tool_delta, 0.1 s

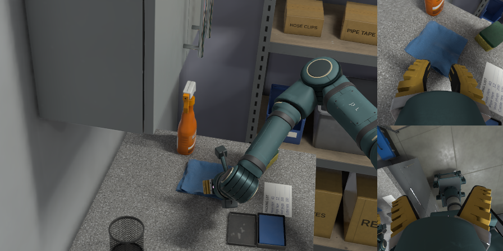R 714 810 1202, 0 100 0, 95 0 -31, 87. L 130 1000 1117, -15 68 72, 98 1 19, 38. Camera 1058, 3 59 81, 100 -5 0

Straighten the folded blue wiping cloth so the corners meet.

R500500500 L502506502501505498498
